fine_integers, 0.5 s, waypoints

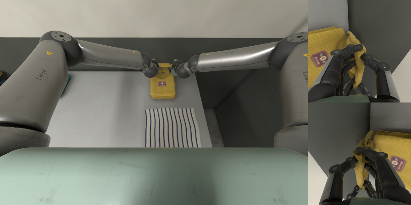R 732 -138 991, 79 7 -60, -61 2 -80, 5, tips 0 -9 144, 23 0 143, 0 14 148, -23 7 146. L 736 -3 992, 79 -10 -60, 61 -1 80, 6, tips 0 9 143, 23 -1 143, 0 -15 148, -23 -7 146. Base. Head 0 60. Camera 123 -1 1551, 49 0 -87, 0 -100 0
73243,-13754,99106,-16645,16360,-7562,518,0,-878,14354,2303,-48,14260,0,1410,14786,-2303,669,14581,73650,-347,99152,16905,15992,7371,565,0,851,14331,2303,-140,14312,0,-1484,14767,-2303,-699,14553,0,0,0,8,10499

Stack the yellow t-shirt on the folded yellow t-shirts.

63439,-13350,91235,-16044,15696,-8348,0,0,1124,13251,2303,-199,14092,0,-348,14084,-2303,-428,14079,63733,126,91309,16285,15306,8126,0,0,-1041,13287,2303,135,14137,0,246,14061,-2303,262,14150,2,16,1,17,10473
